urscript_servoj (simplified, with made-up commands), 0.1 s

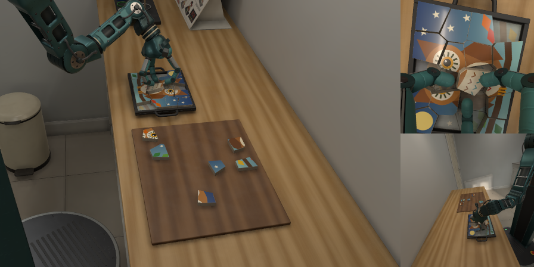R joints -11 15 93 -47 -91 -135, 472 -40 38, -14 -28 -95, -68 73 -12, 43, tips 0 -30 136, 26 15 136, -26 15 137. Torso joints 746. Base. Camera -249 -1008 809, 54 56 -63, 76 -65 7
servoj([-0.1993, 0.2686, 1.6184, -0.8255, -1.5959, -2.3632])
rq_move(181)
set_thumb([0.000, -0.030, 0.136])
set_index([0.026, 0.015, 0.136])
set_middle([-0.026, 0.015, 0.137])
set_torso([0.746])
set_base([0.000, 0.000, 0.0000])

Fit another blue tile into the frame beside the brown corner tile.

servoj([-0.1982, 0.2630, 1.6011, -0.8223, -1.5818, -2.3449])
set_middle([-0.026, 0.014, 0.137])
set_base([0.000, 0.000, 0.0003])
